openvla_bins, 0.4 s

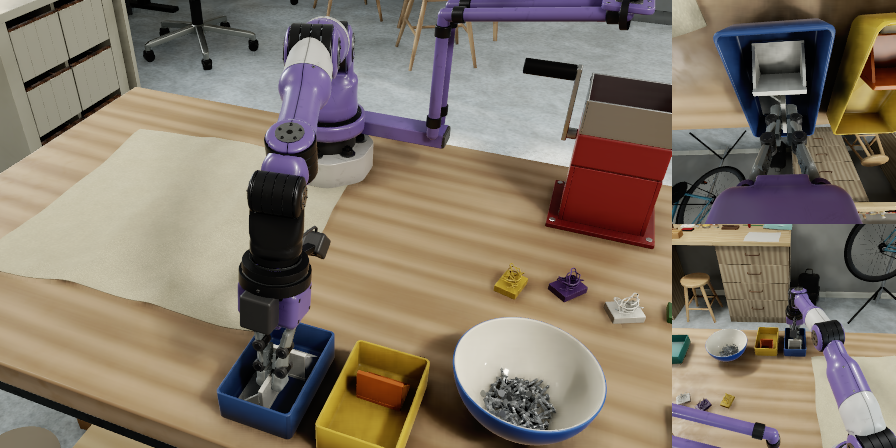R -66 157 678, -7 88 46, 93 22 -30, 4. Camera 567, 0 -81 -59

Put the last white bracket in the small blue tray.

128 128 128 127 130 128 85
